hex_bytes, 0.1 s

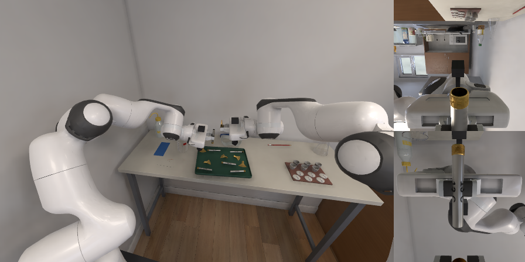R 137 406 725, -98 9 17, -17 0 -99, 14. L 86 469 736, 99 4 -16, 16 0 99, 12. Camera 689, 0 51 86, 100 0 0

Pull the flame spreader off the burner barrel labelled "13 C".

82E8047CB7FF8E07FEFFF81F81D7717E48BE7E8FFF
